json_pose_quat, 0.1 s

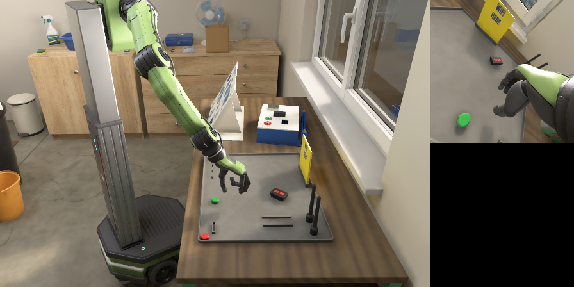R 150 -687 88, -11 -9 -99, 87 -48 -5, 40, tips 15 19 124, 24 74 125, 6 74 125, -10 40 66. Base. Camera -377 -1509 825, 43 76 -49, 87 -50 -2
{"arm": {"position": [0.150, -0.687, 0.088], "rotation": [0.010, 0.858, 0.509, -0.068], "gripper": 0.040, "thumb": [0.015, 0.019, 0.124], "index": [0.024, 0.074, 0.125], "middle": [0.006, 0.074, 0.125], "ring": [-0.010, 0.040, 0.066]}, "base": [0.000, 0.000, 0.000]}

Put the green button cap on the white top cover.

{"arm": {"position": [0.146, -0.677, 0.082], "rotation": [-0.005, 0.892, 0.448, -0.059], "thumb": [0.015, 0.019, 0.125], "middle": [0.006, 0.074, 0.126], "ring": [-0.009, 0.040, 0.066]}}
